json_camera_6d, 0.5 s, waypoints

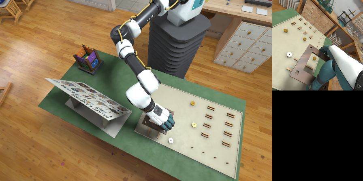R 112 135 660, 3 47 88, 90 36 -23, 96, tips 16 -21 118, 21 114 120, 4 113 122, -13 113 119, -28 103 103. Base. Camera 823, -4 -47 -88
{"arm": {"position": [0.112, 0.135, 0.660], "rotation": [0.429, -0.802, 0.416, 0.903, 0.364, -0.230], "gripper": 0.096, "thumb": [0.016, -0.021, 0.118], "index": [0.021, 0.114, 0.120], "middle": [0.004, 0.113, 0.122], "ring": [-0.013, 0.113, 0.119], "little": [-0.028, 0.103, 0.103]}, "base": [0.000, 0.000, 0.000]}

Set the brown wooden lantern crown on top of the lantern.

{"arm": {"position": [0.110, 0.117, 0.628], "rotation": [0.429, -0.804, 0.412, 0.902, 0.363, -0.231], "gripper": 0.096, "thumb": [0.013, -0.013, 0.120], "index": [0.021, 0.102, 0.124], "middle": [0.004, 0.108, 0.123], "ring": [-0.012, 0.109, 0.120], "little": [-0.028, 0.104, 0.102]}, "base": [0.000, 0.000, 0.000]}
